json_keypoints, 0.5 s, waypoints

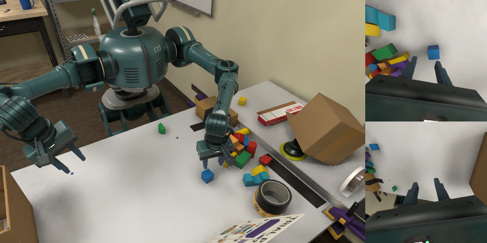R 452 -371 232, -5 30 -95, 16 -94 -31, 40. L 550 46 79, -13 12 -98, -31 -95 -7, 46. Base. Camera 999 -353 744, -67 41 -63, 52 85 0
{"right": {"points": [458.6, -406.9, 345.9, 447.5, -342.5, 240.9, 456.9, -398.9, 222.5]}, "left": {"points": [565.3, 31.7, 197.3, 539.5, 14.2, 76.8, 559.9, 76.9, 81.5]}, "base": [0.0, 0.0, 0.000]}

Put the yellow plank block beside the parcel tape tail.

{"right": {"points": [458.6, -406.9, 345.7, 447.6, -342.5, 240.7, 457.0, -398.9, 222.2]}, "left": {"points": [572.9, 30.0, 189.1, 523.6, 54.2, 77.4, 577.4, 92.3, 81.5]}, "base": [-0.1, 0.0, 0.000]}
